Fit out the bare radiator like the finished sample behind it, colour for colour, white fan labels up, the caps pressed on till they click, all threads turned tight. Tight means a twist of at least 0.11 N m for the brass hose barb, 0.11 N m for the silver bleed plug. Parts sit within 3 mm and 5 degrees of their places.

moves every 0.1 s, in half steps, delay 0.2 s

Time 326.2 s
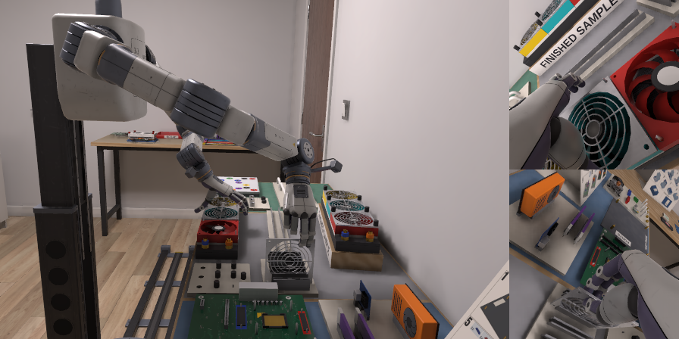C513 R529597465500600500503500400000t515540624i524554625m507553625r491540563l479539556e469518442 L472614554501600503400501503096t515536607i521371608m504370609r487370605l470378587e434552635

Rr500500497l500500498
R500486500 L500486500
R500464500r499500497l500501498 L500460500
R500442500e501468482 L504432498498498500500
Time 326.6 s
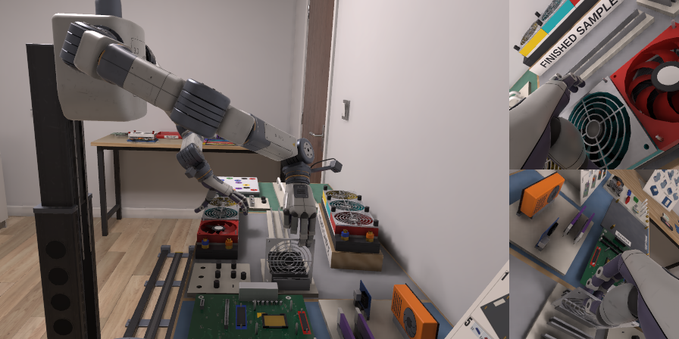C513 R529596465500600500503500400000t515539624i524553626m506553625r491540559l479540553e469517442 L472613554501600503400501503096t515536607i521371608m504370609r487370605l470378587e435552635

R500428500e501460480 L510412494492498500500
R494418508506500502500r500501499l500501499e497460474 L517406485484500501500
R485416527516500501500e493468472 L527414477474498501500
R476424543526500501500e487474469 L535418471466498499500
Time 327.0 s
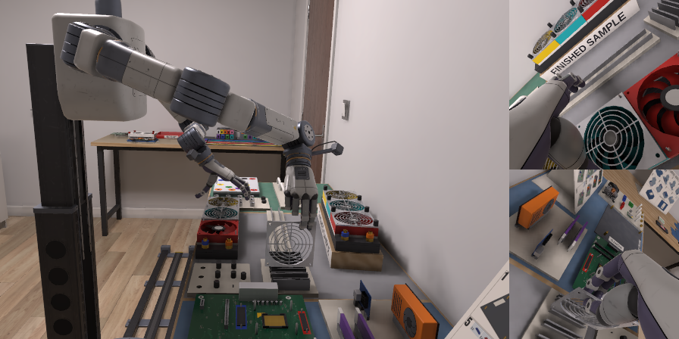C513 R528582466500600501503501400000t515539624i524553626m506553625r490540557l479541552e469510438 L474596552501600497400501502096t515536607i521371608m504370609r487370605l470378587e438548637

R468440555534500501500t502516494r500501499e485482471 L539420468464498500500
R465454564536500502500e483490473 L539422468464498500500
R465460564538498502500 L537424468464496500500
R465460566538500502500r500502499 L539422470464496500500
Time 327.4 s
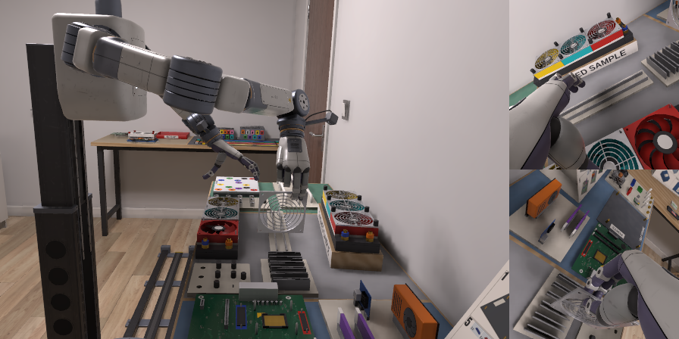C513 R522568478499597523503523403000t515539624i524553626m506553625r490542556l478542551e466506431 L482579544501596472400501500096t515536607i521371608m504370609r487370605l470378587e441544640

R465460566538500500500 L537424470464498500500e512486503
R465462564538500500500 L537424468464498500500e514486501
R465462564540500502500 L539424468464496500500e514490495
R467462563538500502500 L536438460466496499500
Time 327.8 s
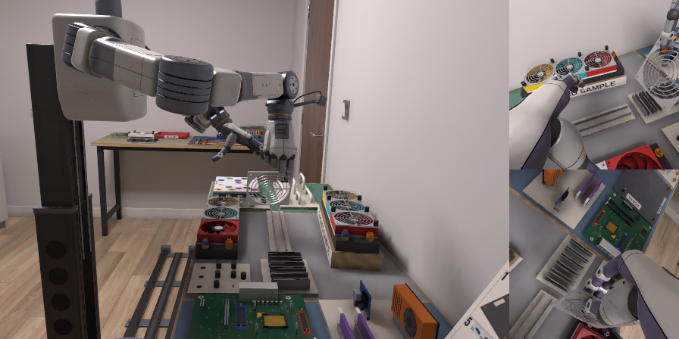C513 R514559493499587549503549413000t515539624i524553625m506553625r490543556l478542551e463507427 L490561537502585448400501498096t515536607i521371608m504370609r487370605l470378587e443541640

R467464563536498502500 L536456446468498499500
R474472547528498501500 L526486443476498499500
L514518447
R498498504 L504530462496500500500
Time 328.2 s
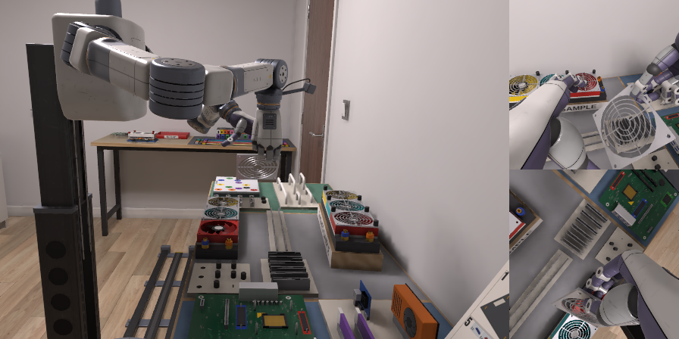C513 R507551506497572569503569428000t515539624i524553625m506553625r490543556l478542551e460508425 L497551526503572431400501496096t515536607i521371608m504370609r487370605l470378587e446543634

R500500500502500500500 L499518482498500500500
hold
hold
hold
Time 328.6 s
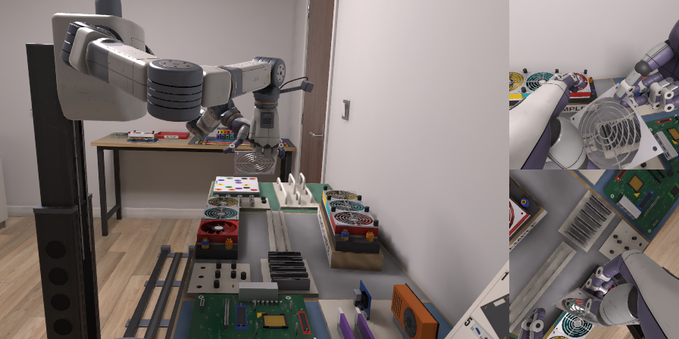C513 R507551507497571571503571429000t515539624i524553625m506553625r490543556l478542551e460509425 L498555521503571429400501496096t515536607i521371608m504370609r487370605l470378587e445547630

L501508484500496496500t500495505i500504504m500505504r500504504l502504505
L503518468500492494500
L502526464500492496500t500495504i500505504m500505504r500505504e496522462
L503528468t500496503i500505504m500504504r500505504l500501501e499516470
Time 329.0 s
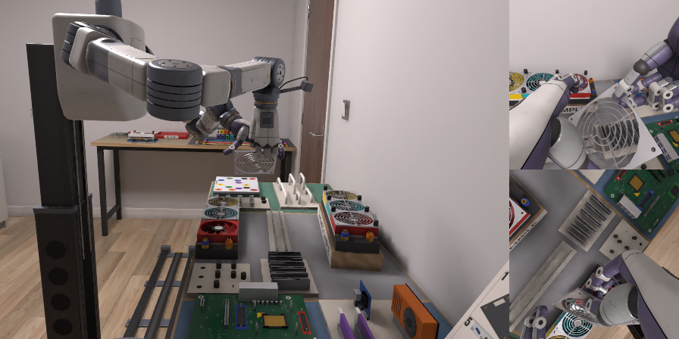C513 R507551507497571571503571429000t515539624i524553625m506553625r490543556l478542551e460509425 L498557518507570429400503493096t515532611i521374611m504374612r487373608l471381591e445549626

L501518482m500504504
Lt500498501
L500500500t500500499i500502501m500501500
Lt500497502i500504502m500502501
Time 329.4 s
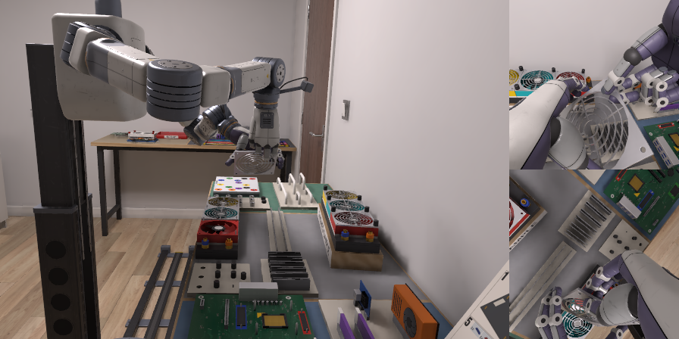C513 R507551507497571571503571429000t515539624i524553625m506553625r490543556l478542551e460509425 L499561514509570429400504491096t515528614i521379615m504379616r488378612l472382592e445552622

Lt500498502i500505504m500505504r500505504l500504504
Lt500499501i500504503
Lt500499500i500505503m500505503r500506504l500505504
Lt500498501i500506503m500506503r500506504l500505504
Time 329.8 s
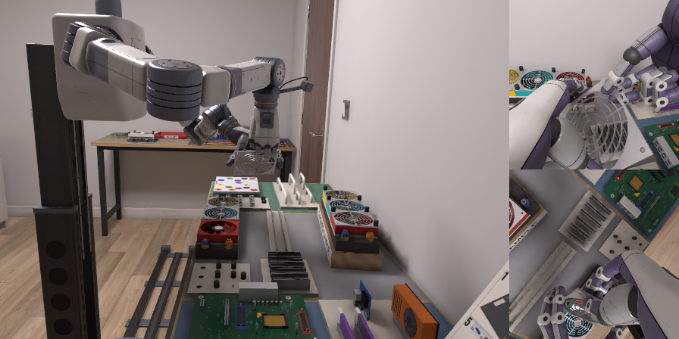C513 R507551507497571571503571429000t515539624i524553625m506553625r490543556l478542551e460509425 L499561514509570429400504491096t515526615i521384618m504383619r488382615l471385595e445552622

Lt500496502i500501501m500506503r500506503l500505503
Lt500496503i500499500m500505503r500506503l500505504
Lt500498502i500499499m500504503r500506503l500505504
Lt500501499m500504502r500502501l500505503
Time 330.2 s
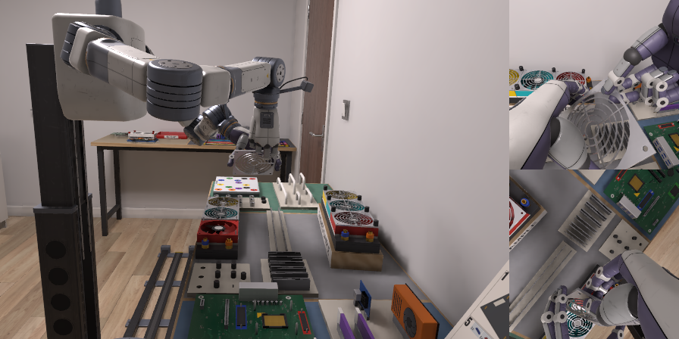C513 R507551507497571571503571429000t515539624i524553625m506553625r490543556l478542551e460509425 L499561514509570429400504491096t515523617i521385619m504390623r488389619l472392599e445552622

Lm500505502r500499499l501505503
Lt500498500i500501500m500501500r500501500l500501501
Lt500492504i500503502m500501500
Lt500488505i500505502m500502500r500501500
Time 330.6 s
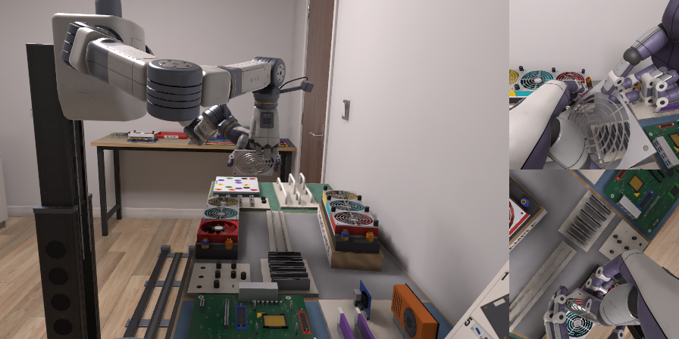C513 R507551507497571571503571429000t515539624i524553625m506553625r490543556l478542551e460509425 L499561514509570429400504491096t515523616i521386619m504393625r487390620l472397603e445552622

Li500505502m500504501r500502501
Lt499492502i500506502m500506501
hold
Lr500505501
Lt499494502
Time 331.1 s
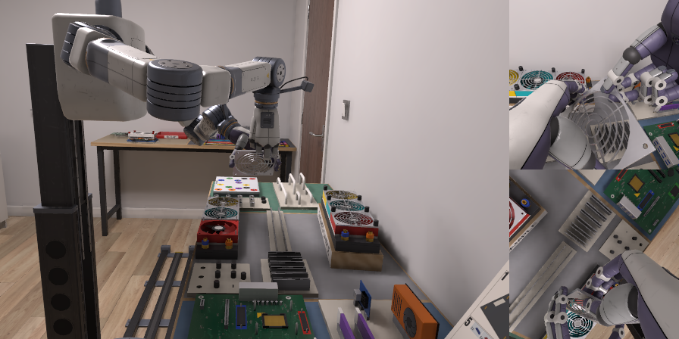C513 R507551507497571571503571429000t515539624i524553625m506553625r490543556l478542551e460508425 L498561514509570429400504491096t515518619i521386619m504391624r487389620l472397603e444552622

Rt502512496i498493497m500495498
Rt500504499i499498499m500498499 Lr500503501
R500500500t500499500i500501500m500501500
Rt500497500i500503500m500503500
Rt500495500i500505500m500505500
Rt500493500i500509500m500508500r500498504l500499501 Lt498494501
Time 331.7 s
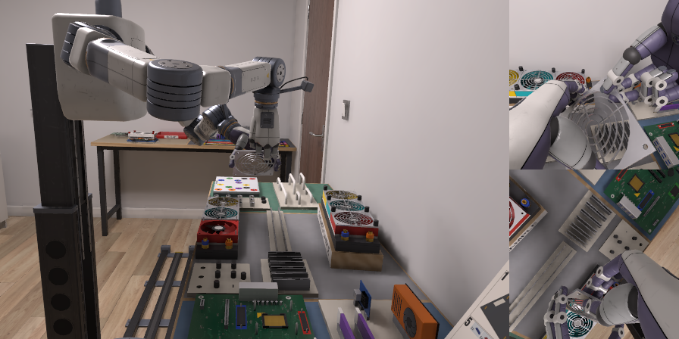C513 R507551507497571571503571429002t515537624i523554626m506554625r490543556l478542551e460508425 L499561514509570429400504491096t515519620i521386619m504392624r487389619l472397603e444552622

Rt500496500i500506500m500506500l501498505
Rt500499500m500503500r500498507l500499504
R500498498r500500504l500499503
R501486486r500500503l500500502
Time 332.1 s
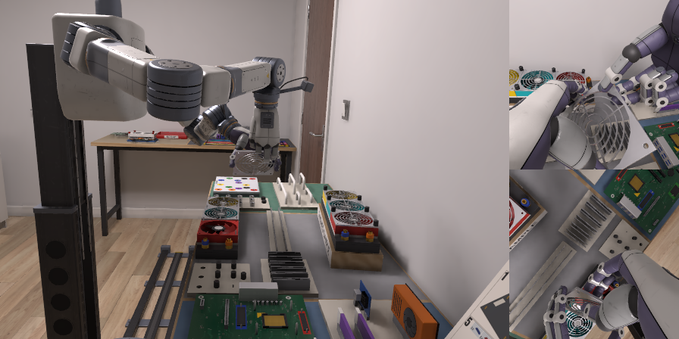C513 R507551507497571571503571429015t515531624i523562625m506562625r490541560l479540554e460509425 L499561514509570429400504491096t516519619i521386619m504392624r487389619l472397603e445552622

R501472472r500500502 L496502500502500500500
R500460460l500500502 L484520505512500501500
R500458456r500500502 L470542507526502503500t497496501m501506501
R499472472l500500502 L462554510534502503500
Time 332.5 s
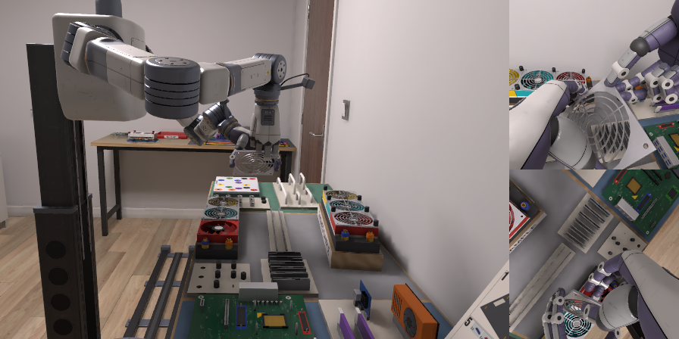C513 R507547503497571571503571429015t515532624i523562625m506562625r490541564l478540557e458506421 L498562514509571430400504491096t516518619i521386619m504392624r487389619l472397603e444552622

Rr500499501 L460556510534502503500e507500486
Rl501500501 L460556512534502505500
L464554512534502503500
L460556510536504502500
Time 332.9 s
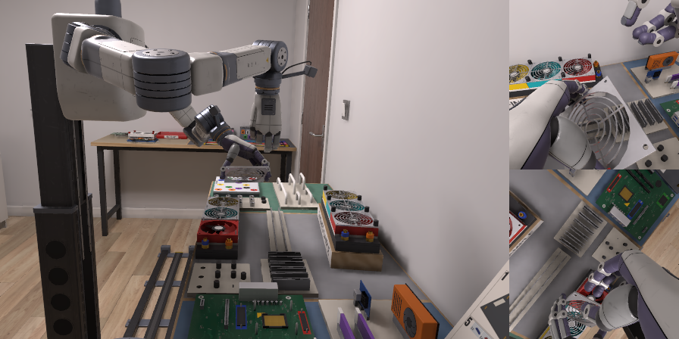C513 R507542498498571571503571429015t515532624i523562625m506562625r490540566l478540559e456504420 L490573516506586449400503493096t515519619i521387619m504392624r487389619l472397603e445552619

Rl500499500 L460556508536504504500
L460558508536502504500
L462558510534502503500e503508468
Re500492498 L462562510534502503500e501508468
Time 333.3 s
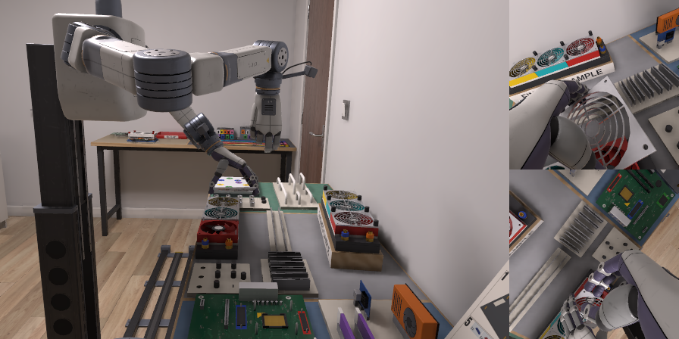C513 R507542498497571571503571429015t515532624i523562625m506562625r490540566l479539559e456504420 L481586520503596473400502496096t515519619i521387619m504392624r487389619l472397603e445555613

L464564508532502503500e497510466
L472564505524502503500
L486556503512500501500
L496534502504500502500t499496501m500506501r501504501
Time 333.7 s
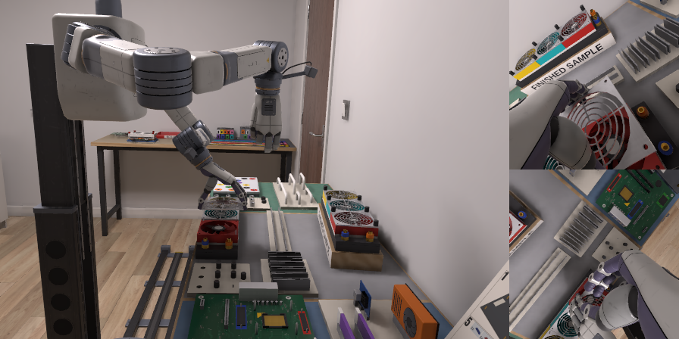C513 R507542498497571571503571429015t515532624i523562625m506562625r490540566l479539559e456503419 L474600522501600497400501498096t515519619i521387619m504392624r487389619l472397603e444557607

hold
L500500500
hold
hold
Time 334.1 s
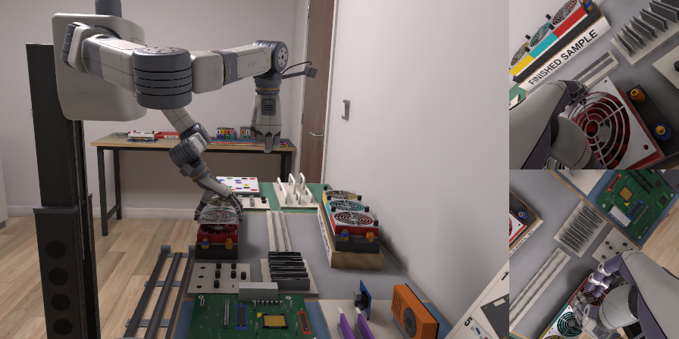C513 R507542498497571571503571429015t515532624i523562625m506562625r490540566l479539559e456503419 L473606523500600500400500498096t515520619i521387619m504392625r488390619l472397603e443558606

hold
L500510502502506500500
L502522502502510500500
L502518502502506500500
hold
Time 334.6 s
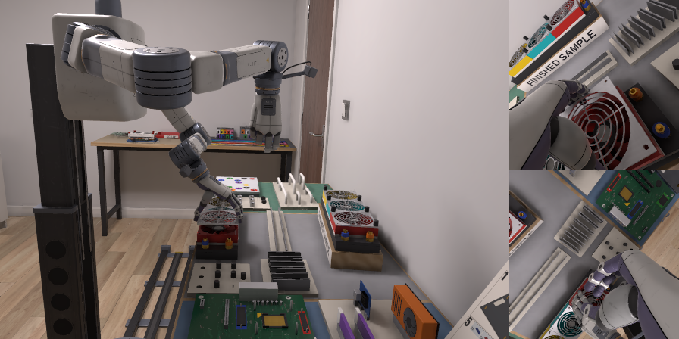C513 R507542498497571571503571429015t515532624i523562625m506562625r490540566l479539559e456503419 L473608523500600501400500502096t515520619i521387619m504392625r488390619l472397603e443558607

hold
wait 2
Lt499496501m500494499r500503501
hold
Lm500494498
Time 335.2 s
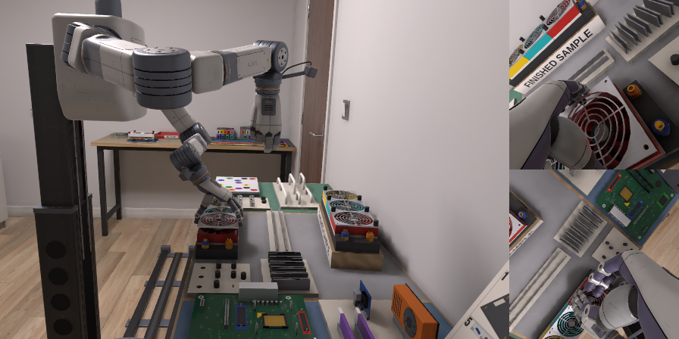C513 R507542498497571571503571429015t515532624i523562625m506562625r490540566l479539559e456503419 L473609523500600501400500502096t515520619i521387619m504391624r488390619l472397603e443558607

Lm500496499
Lm500498500
Lm500500501
hold
hold
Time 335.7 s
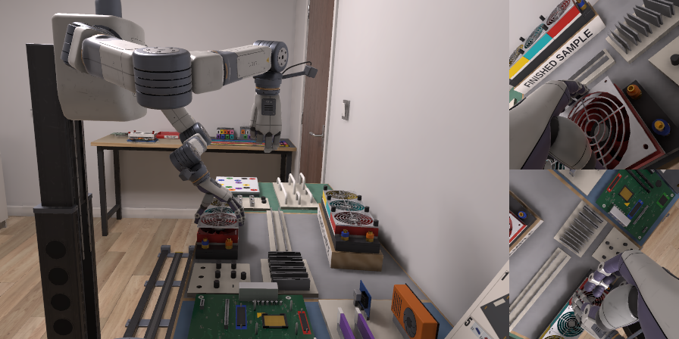C513 R507542498497571571503571429015t515532624i523562625m506562625r490540566l479539559e456503419 L473609523500600501400500502096t516519619i521387619m504385624r488390619l472397603e443558607

hold
L500504502500500498500
L500508502
L500510502
L500510500
L500510500
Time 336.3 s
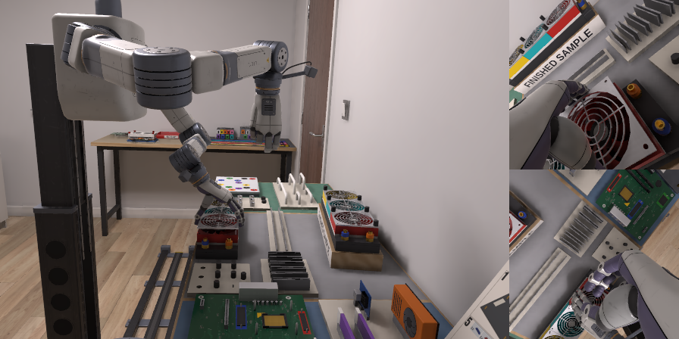C513 R507542498497571571503571429015t515532624i523562625m506562625r490540566l479539559e456503419 L473610523501600501400501502096t516519619i521387619m504385624r488390619l472397603e442558607

L500510500
L500514500
L500516500e502498500
L500510500
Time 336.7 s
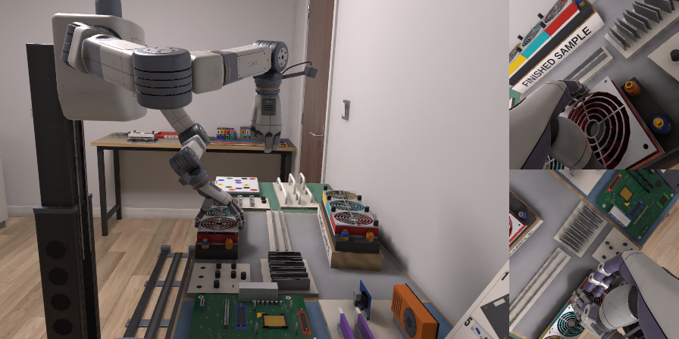C513 R507542498497571571503571429015t515532624i523562625m506562625r490540566l479539559e456503419 L473613523501600501400501502096t516519619i521387619m504385624r488390619l472397603e442559607

L500504500
hold
L500502500
R498506498498498500500t500494500i500506500m500506500 Lt499497501i500504502r500503501
R490534492488490497500t500492500i500508500m500508500 L500500500t500499500i500501500r500501500
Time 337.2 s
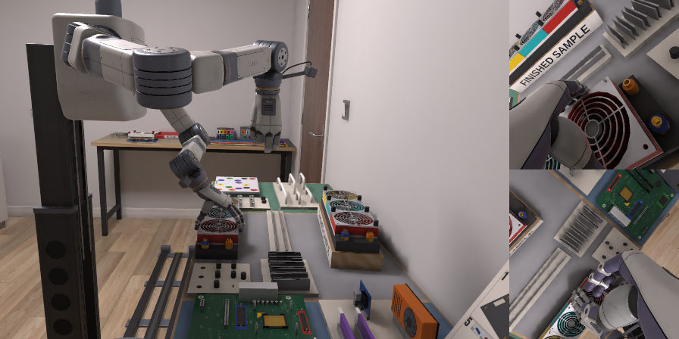C513 R507542498497571571503571429015t515532624i523562625m506562625r490540566l479539559e456503419 L473614523501600501400501502096t515519619i521387619m504385624r488390619l472397603e442558607

R481566487478482491500 L500498500t500501499i500499499m500499499r500499499
R475582485474478489500 Lt504504498i500497498m500496498r500497498l500497498
R473584485474476489500 L500494500t502505497i500495496m500494496r500495497l500496497
R473586485474476489500 L500474500t498508496i500492495m500491492r500491494l500485489
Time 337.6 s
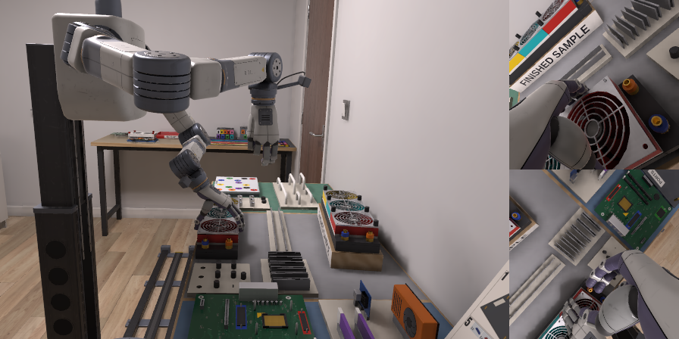C513 R504554495494580560515560422030t515525624i523570625m506570625r490540566l479539559e455506419 L473614523501600501400501502096t517521618i521385618m504384623r488388618l472396603e442558607

R473586485474476489500 L500450502500502500500t496504498i500496498m500495494r500492495
R473584485474478489500 L499430514500504500500t498502499m500498497
R473586485472478489500e500524510 L495424534500506500500m500501499e520478537
R473584487472476489500e503524512 L489442561500508500500e511472568
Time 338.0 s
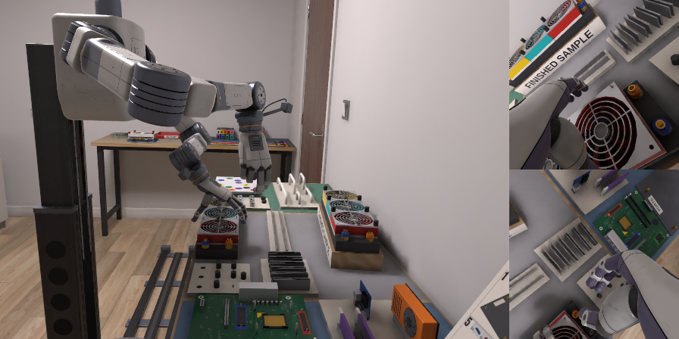C513 R498573491492590542533542416030t515524624i523570625m506570625r490540566l479539559e454512420 L473604524501600501400501503096t515528615i521379615m504377616r487379612l472384593e444557609

R473584487474476489500e501528514 L486464585500512500500m500501500e496468594
R471584487474478489500e501534516 L484476595500514502500e485464609
R471586485474478489500e501538520 L484478595500514502500e477458609
R471588485472476489500e501540524 L484476595500514500500e471448611
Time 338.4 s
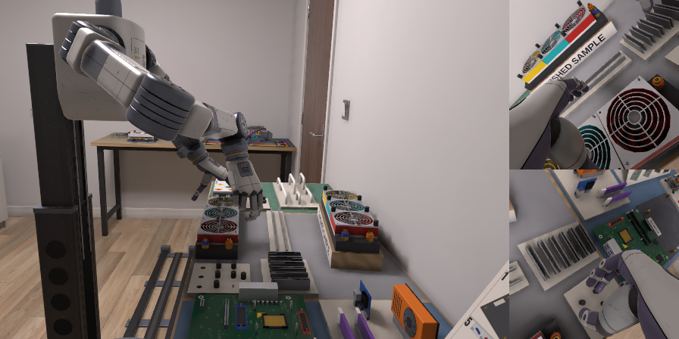C513 R492591487493597522551522417030t515524624i523570625m506570625r490540566l479539559e454518423 L470595540501600501401501512096t515528614i521379615m504378616r487378612l472383592e444550627

R473586485474476489500e501540526 L484476595500516500500
R478578489480482491500e499538524 L484476597500516502500
R486562493486490495500e499530520 L484476595500514502500
R492536496492494496500 L484476591498514500500
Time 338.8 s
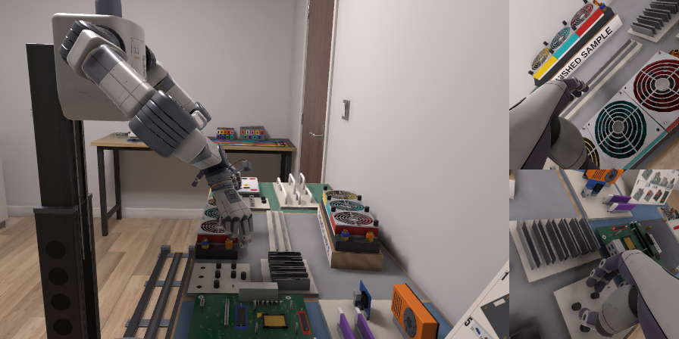C513 R487610484499600503565503424030t515524624i523570625m506570625r490540566l479539559e454526428 L466590561501600501403500523096t515528614i521379615m504378616r487378612l472383592e436537650

R498512498498498498500 L485480579498512500500
L492488546500506502500
hold
hold
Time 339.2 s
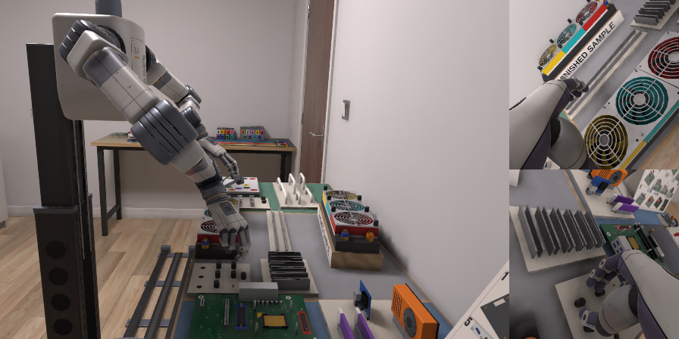C513 R486614483500600500567500426030t515524624i523570625m506570625r490540566l479539559e454529430 L463585577500600500405500531096t515528614i521379615m504378616r487378612l472383592e424523666

L502502500
R500502500t500505500i500495500m500495500
R498512502
R498526500t500505500i500495500m500495500
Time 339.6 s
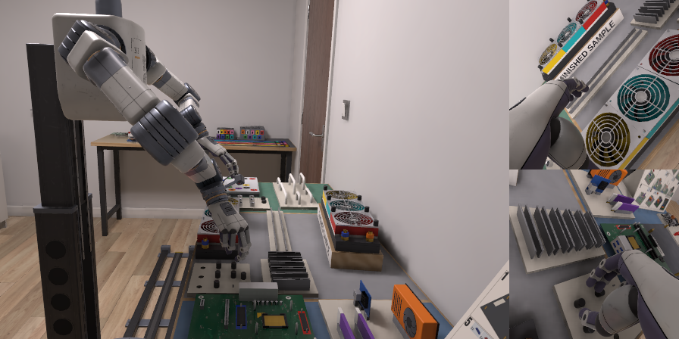C513 R486615483500600500567500426025t515527624i523567625m506567625r490540566l479539559e454529430 L463585577500600500405500531096t515528614i521379615m504378616r487378612l472383592e424522666

R500534500t500504500i500495500m500495500
R500534500t500504500i500495500m500495500
R500522500t500504500i500495500m500495500
Rt500504500i500495500m500495500
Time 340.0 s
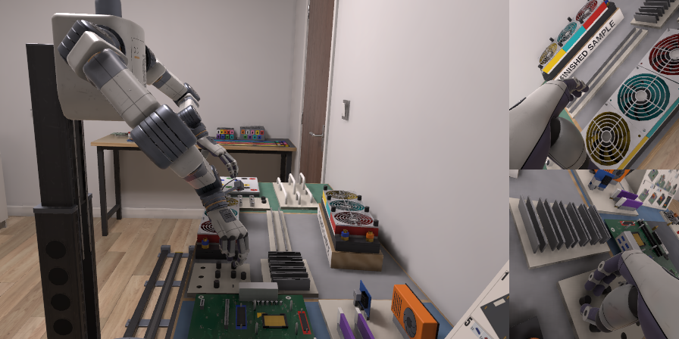C513 R486621483500600500567500426015t515531624i523562626m506562625r490540566l479539559e453532432 L463585577500600500405500531096t515528614i521379615m504378616r487378612l472383592e424522666

Rt500504500i500495500m500495500
Rt500499500i500494500m500495500
Rt500501499i500499499m500499499
Rt500507498i500498499m500498499
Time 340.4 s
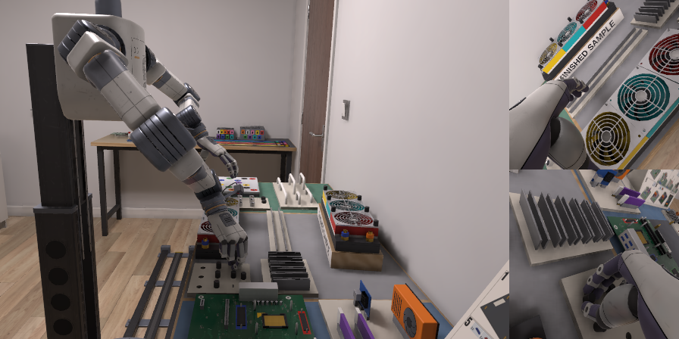C513 R486622483500600500567500426008t515533625i524556626m506557626r490540566l479539559e453532432 L463585577500600500405500531096t515528614i521379615m504378616r487378612l472383592e424522666

Rt501513497i499498499m500497498r500500497l501501498
Rt501513496i499495498m500495497
Rt501511497r500500497l501500497
R500498500t501511497i499493498m500494498r500500497l500500498
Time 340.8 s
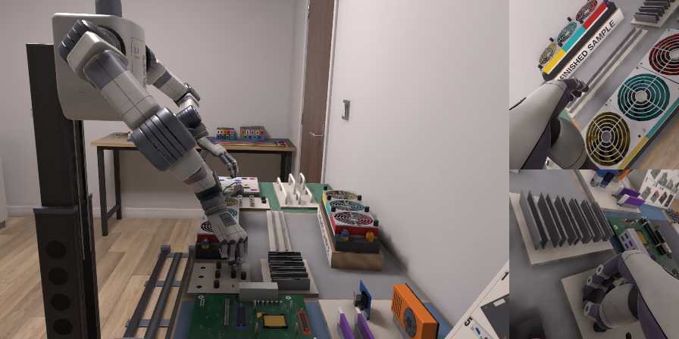C513 R486622483500600500567500426006t515536624i524556626m506557625r490540563l479540558e453532432 L463585577500600500405500531096t515528614i521379615m504378616r487378612l472383592e424522666

R500480502l500500498
R500460508500496500500r500500497l500500498e510480492
R501450532500488500500e518480503
R500448556500480502500m499494497r500501497l500501498e525486517
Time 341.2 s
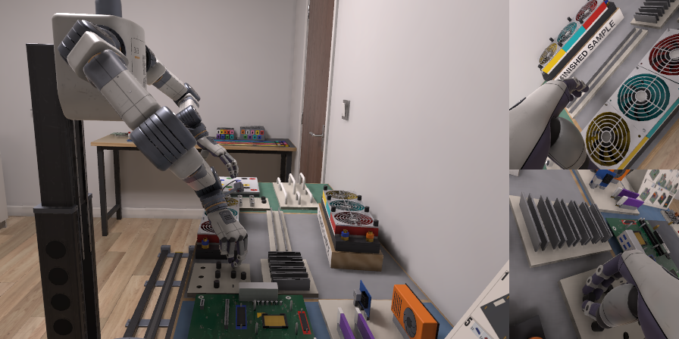C513 R486618484500600500568500426005t515536624i524556626m507556626r491540560l479540555e454531431 L463585577500600500405500531096t515528614i521379615m504378616r487378612l472383592e424523666

R499448574500474502500e531490529
R499452578500472500500e533492535
R501454578500474500500t502511496r499501499l500501498
R501458574500474500500
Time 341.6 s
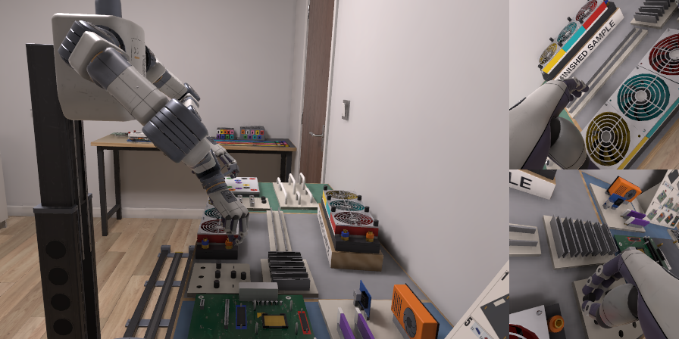C513 R486607498500600500579500439005t515536624i524556626m506556625r491541558l479540553e460528436 L463585577500600500405500531096t515528614i521379615m504378616r487378612l472383592e424523666

R500476558500480500500
R500492540500486500500r500501499l500501499
R501500520
R500502506
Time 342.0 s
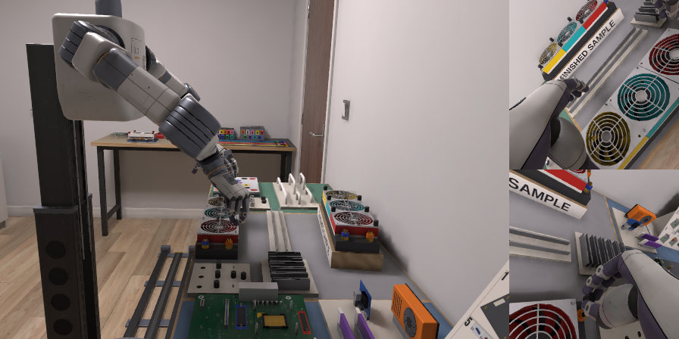C513 R486601511500600500588500452005t515536624i524556626m506556625r490541557l478542551e465528443 L463585577500600500405500531096t515528614i521379615m504378616r487378612l472383592e424523666

R500502500
hold
R500502498 L500500500
R498512500500500498500e502500504
R498524500500500496500
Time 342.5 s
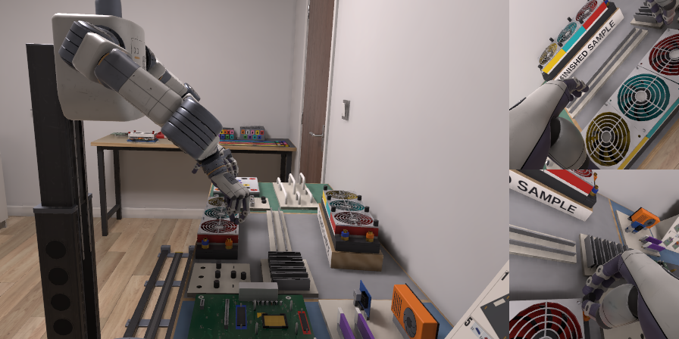C513 R486601511500600500588500453005t515536624i524556626m506556625r490542556l478542551e465528444 L463585577500600500405500531096t515528614i521379615m504378616r487378612l472383592e424523666

R500524500
R498518500
R500514500
R500514500
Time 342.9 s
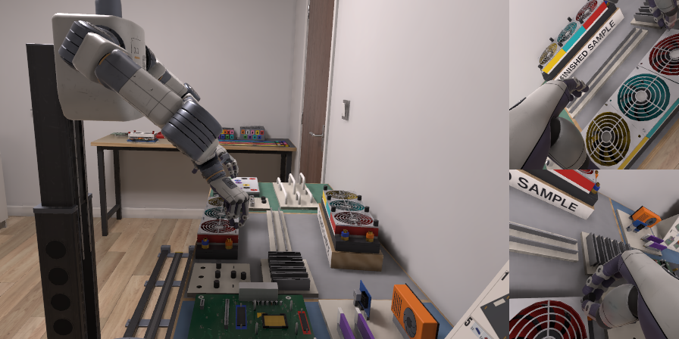C513 R485605511501600500588499453005t515536624i524556626m506556625r490542556l478542551e464530445 L463585577500600500405500531096t515528614i521379615m504378616r487378612l472383592e424523666

R500510500
hold
hold
hold
